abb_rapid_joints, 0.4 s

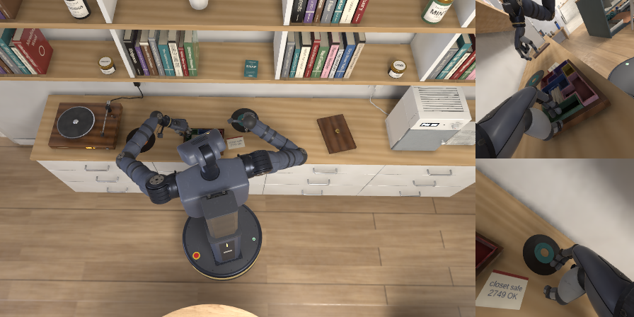R joints 13 50 -21 133 25 -97 60, 437 -284 117, -5 2 -100, 94 -34 -5, 40, tips 15 19 124, 23 75 125, 7 74 126, -10 40 66, -22 39 59. L joints 59 31 -74 75 110 -66 -77, 518 65 48, -3 -16 -99, 26 95 -16, 11, tips 15 -33 124, 23 -59 125, 7 -59 125, -10 -43 56, -22 -42 51. Torso joints 639. Base. Camera -514 47 1829, 41 -12 -91, -28 -96 0
T_ROB_R: MoveAbsJ [12.8,49.8,-21.3,132.5,25.5,-96.8,59.9], vmax, fine, tool0;
T_ROB_R: g_MoveTo 40.4;
T_ROB_R: Set_thumb [14.9,19.1,124.5];
T_ROB_R: Set_index [23.3,74.6,125.2];
T_ROB_R: Set_middle [6.6,74.4,125.6];
T_ROB_R: Set_ring [-10.1,40.1,66.2];
T_ROB_R: Set_little [-21.7,39.2,59.3];
T_ROB_L: MoveAbsJ [58.9,31.2,-73.7,74.5,110.1,-65.5,-77.4], vmax, fine, tool0;
T_ROB_L: g_MoveTo 11.2;
T_ROB_L: Set_thumb [14.9,-32.9,124.1];
T_ROB_L: Set_index [23.5,-58.8,125.5];
T_ROB_L: Set_middle [7.1,-59.3,125.3];
T_ROB_L: Set_ring [-10.0,-43.0,55.9];
T_ROB_L: Set_little [-22.2,-42.0,50.7];
Set_torso [639.4];
Set_base [0.0,0.0,0.0];

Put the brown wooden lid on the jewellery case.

T_ROB_R: MoveAbsJ [0.3,58.1,-7.2,127.8,28.4,-89.5,64.4], vmax, fine, tool0;
T_ROB_R: g_MoveTo 40.5;
T_ROB_R: Set_thumb [15.0,18.9,124.5];
T_ROB_R: Set_index [23.3,74.4,125.6];
T_ROB_R: Set_middle [6.6,74.4,125.5];
T_ROB_R: Set_little [-21.5,39.3,59.4];
T_ROB_L: MoveAbsJ [61.8,33.0,-72.1,78.8,110.3,-67.8,-72.7], vmax, fine, tool0;
T_ROB_L: g_MoveTo 11.5;
T_ROB_L: Set_thumb [14.9,-33.9,124.1];
T_ROB_L: Set_index [23.5,-59.8,125.5];
T_ROB_L: Set_middle [6.1,-60.5,125.3];
T_ROB_L: Set_ring [-10.0,-40.5,63.6];
T_ROB_L: Set_little [-21.0,-39.5,57.3];
